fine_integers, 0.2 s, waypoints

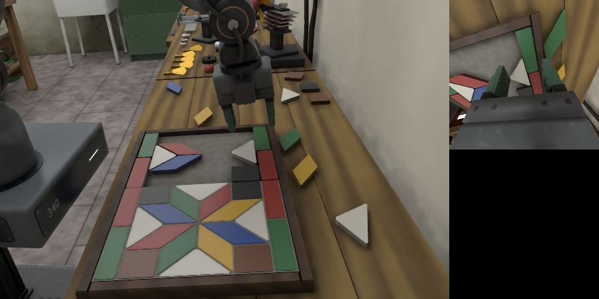R 504 111 58, 13 11 -99, 99 4 13, 60. Camera 541 -527 365, -12 86 -50, 99 10 -6
50414,11088,5771,21491,22536,2595,6049

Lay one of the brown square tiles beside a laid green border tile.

51822,16487,5842,22360,22311,3913,6049
